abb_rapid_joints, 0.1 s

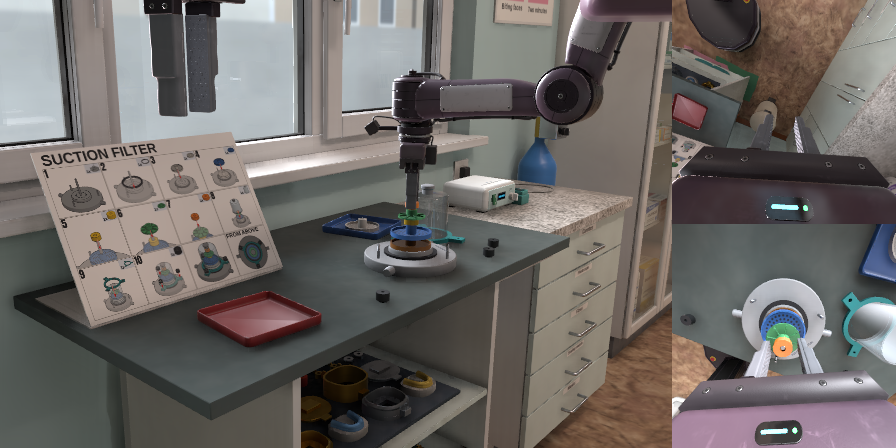R joints 12 2 11 78 71 -90 88, 447 -367 136, 0 0 -100, 18 -98 0, 38. L joints -14 112 0 101 -72 18 106, 401 496 397, 0 0 -100, 0 100 0, 30. Torso joints 934. Base. Camera 96 959 438, 35 -90 -25, -93 -36 1
T_ROB_R: MoveAbsJ [12.2,1.9,11.3,77.8,70.6,-89.8,87.5], vmax, fine, tool0;
T_ROB_R: g_MoveTo 37.9;
T_ROB_L: MoveAbsJ [-14.1,111.9,0.4,100.6,-71.6,18.1,106.3], vmax, fine, tool0;
T_ROB_L: g_MoveTo 30.3;
Set_torso [933.9];
Set_base [0.0,0.0,0.0];

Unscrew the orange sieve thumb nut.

T_ROB_R: MoveAbsJ [12.3,2.0,11.1,77.7,70.2,-89.7,115.0], vmax, fine, tool0;
T_ROB_L: MoveAbsJ [-14.2,112.0,0.5,100.5,-71.5,18.2,106.3], vmax, fine, tool0;
Set_base [-0.1,-0.2,0.0];
